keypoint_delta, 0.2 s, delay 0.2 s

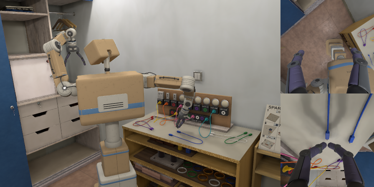R 279 687 1668, -26 93 27, -72 0 -70, 2, tips 0 -10 146, 0 9 146. L -514 153 1707, -4 99 15, 95 -1 30, 126, tips 0 75 146, 0 -74 147. Base. Camera 741, -1 23 97, 100 5 0

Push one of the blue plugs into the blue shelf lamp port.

R502514497504499504497499497t500499499i500500500 L500500500 B500500500
